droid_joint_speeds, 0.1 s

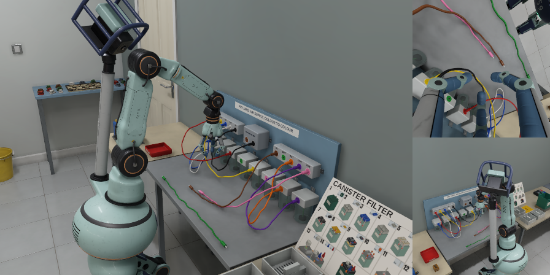R joints 0 -3 119 3 53 -116, 350 12 217, 0 4 -100, -41 91 3, 40, tips 0 -28 146, 25 14 146, -24 14 146. Torso joints 215. Base. Camera -397 -1257 871, 46 81 -37, 87 -49 0

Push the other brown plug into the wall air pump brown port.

[-0.17, 0.05, 0.23, -0.04, -0.27, -0.55, 0.72, 0.000, 0.000, 0.000, 0.000, 0.000, 0.000, 0.000, 0.000, 0.000, 0.000, 0.000, 0.000, 0.00]
